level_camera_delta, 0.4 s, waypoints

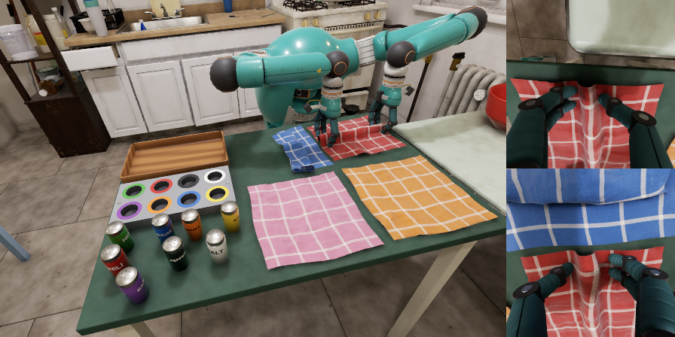R 209 463 739, 0 100 1, -21 -1 98, 50, tips 0 -34 146, 12 34 147, -12 34 147. L 405 463 787, -1 100 -1, 21 0 -98, 31, tips 0 20 146, 12 -27 147, -12 -29 147. Base. Camera 480, -4 61 79, 100 6 0

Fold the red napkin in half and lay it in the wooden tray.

R500502499500500500497t500501499i500499500m500495499 L501503498499500500478t500491500i500508500m500501500 B500500500
